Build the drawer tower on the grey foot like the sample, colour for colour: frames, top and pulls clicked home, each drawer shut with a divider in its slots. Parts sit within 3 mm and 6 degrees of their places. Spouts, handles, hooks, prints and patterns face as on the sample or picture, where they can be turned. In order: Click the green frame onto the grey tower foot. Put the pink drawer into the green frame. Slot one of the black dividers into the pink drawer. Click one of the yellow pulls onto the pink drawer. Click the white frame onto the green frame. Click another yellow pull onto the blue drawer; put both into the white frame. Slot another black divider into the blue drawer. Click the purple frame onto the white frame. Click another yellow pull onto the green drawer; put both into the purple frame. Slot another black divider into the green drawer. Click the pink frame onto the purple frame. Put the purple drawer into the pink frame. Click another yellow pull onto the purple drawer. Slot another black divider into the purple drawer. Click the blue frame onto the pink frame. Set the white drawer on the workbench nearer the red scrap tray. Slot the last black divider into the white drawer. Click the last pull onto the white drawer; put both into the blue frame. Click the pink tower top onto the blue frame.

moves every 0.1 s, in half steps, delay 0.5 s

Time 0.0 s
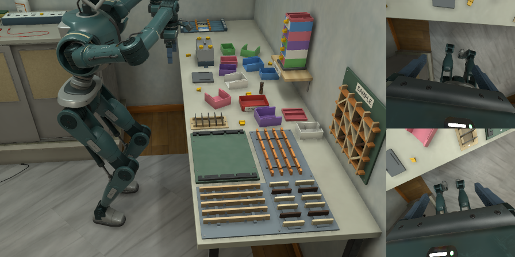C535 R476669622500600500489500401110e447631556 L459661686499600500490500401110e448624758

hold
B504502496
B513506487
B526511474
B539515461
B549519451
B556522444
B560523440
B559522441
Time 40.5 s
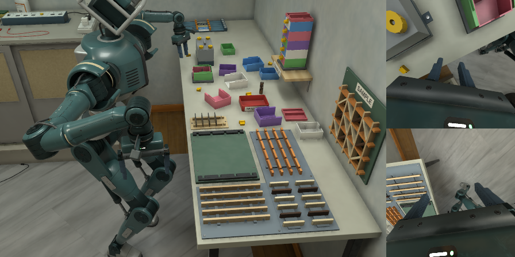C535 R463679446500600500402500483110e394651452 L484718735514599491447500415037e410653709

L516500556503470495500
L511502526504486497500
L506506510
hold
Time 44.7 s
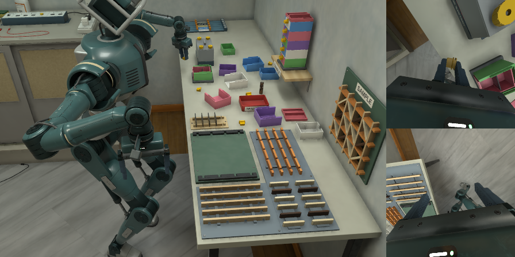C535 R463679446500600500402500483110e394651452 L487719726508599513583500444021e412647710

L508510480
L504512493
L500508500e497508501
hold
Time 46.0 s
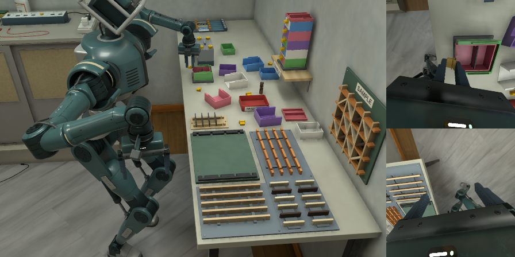C535 R463679446499600500402500483110e394651452 L494719700501600506598500479021e423648714

L500506504
L502502505500498500500
L504500505503494499500
L508500506507488499500
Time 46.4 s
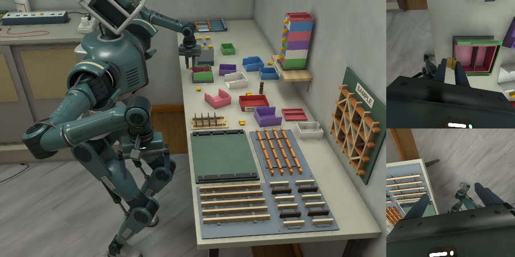C535 R463679446499600500402500483110e394651452 L495721699501600506598500481021e425648714

L508502506509478500500
L505502503509474500500
L503502504510478498500
L502502505510486498500
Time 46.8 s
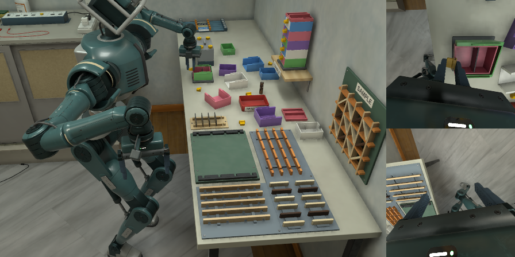C535 R463679446500600500402500483110e394651452 L495722700501600506598500482021e425648714

L502504505512494499500
L503506504515498501500
L500502500500500500500
hold
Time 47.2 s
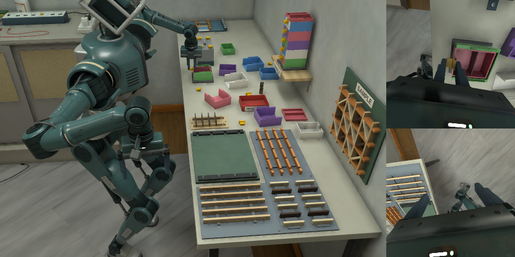C535 R463679446499600500402500483110e394651452 L497722700500599511600501494021e428648715

hold
hold
hold
hold
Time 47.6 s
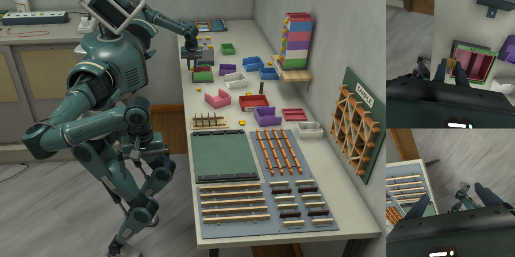C535 R462679446500600500402500483110e394651452 L497722700499598520600501500021e430647715

hold
L499500502
L499496502499500502500
L501496503
hold
L503500504504500500500
L501504503509500500500
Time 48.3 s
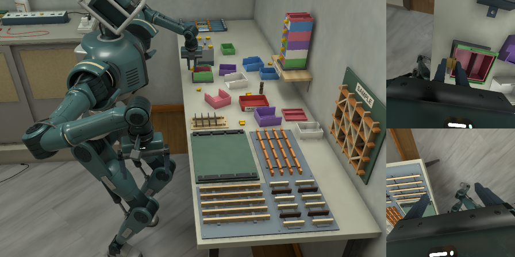C535 R463679446499600500402500483110e394651452 L497722700500599517600500500021e429647715

L501506503514500499500
L501510503518500500500
L501510503521500500500
L501508503515500501500
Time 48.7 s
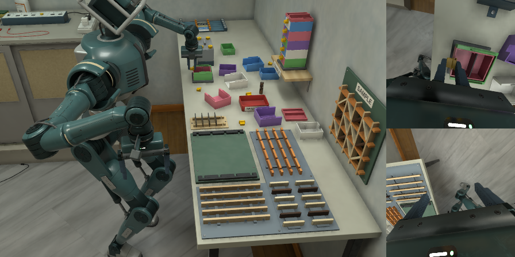C535 R463679446499600500402500483110e394651452 L497721701499599516600501500021e429647715

hold
hold
hold
L501502498500498500500
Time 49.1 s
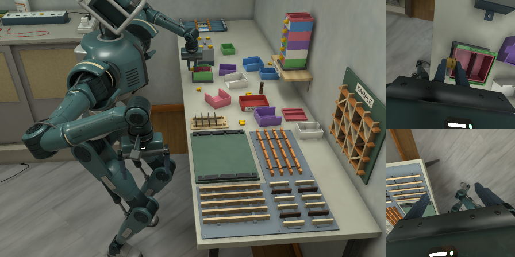C535 R463679446499600500402500483110e394651452 L497723701499596528600501500021e433647715

L502506496500496500500
L502510496500496500500
L501512498
L500514500
L500514500
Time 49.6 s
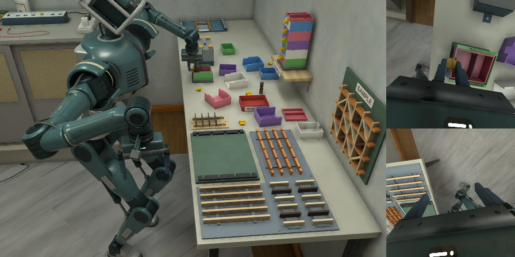C535 R463679446499600500402500483110e394651452 L497723701499595531600501500021e435647716

hold
L500510500
hold
hold
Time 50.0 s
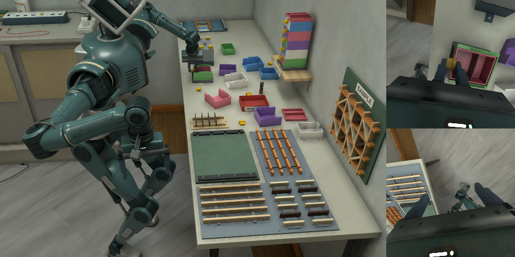C535 R463679446499600500402500483110e394651452 L497725700498595531600501503021e436647716

L500504500
L500500500498500499512
L500498500
L500498500500500500500
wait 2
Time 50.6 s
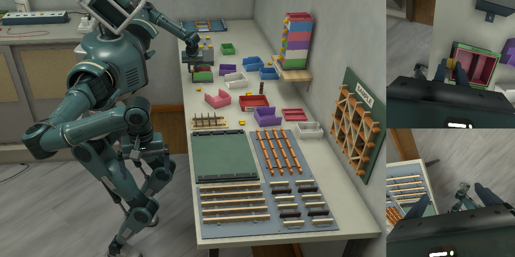C535 R462679446500600500402500483110e394651452 L497725701498595531600501503021e437647716

hold
L500482500
L500462500
L500444500e479506498
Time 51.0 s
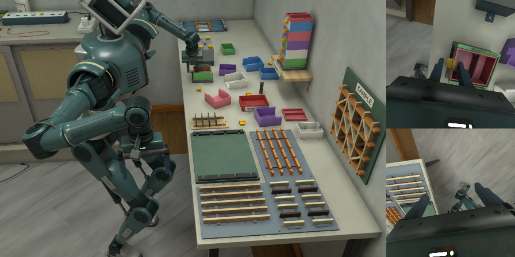C535 R463679446499600500402500483110e394651452 L497725700498595531600501503033e436647716

L510436498500506500500
L557454487500536500500
L610482472497570501540
L640506465497586501540
